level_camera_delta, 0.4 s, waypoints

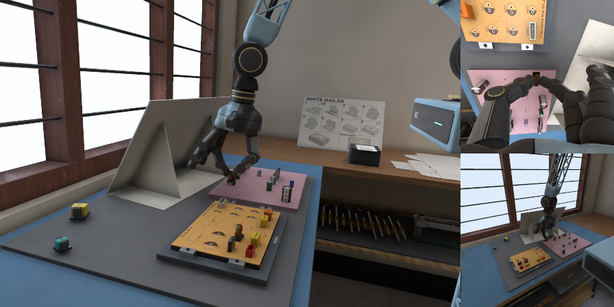R 16 227 776, -9 100 2, -95 -10 31, 5, tips 0 -16 175, 30 101 174, 0 12 177, -30 96 175. Base. Camera 330, 1 23 97, 100 -6 0

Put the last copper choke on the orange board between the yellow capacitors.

R530498390501499500495t500508497i500494502m500487495r500498501 B500500501
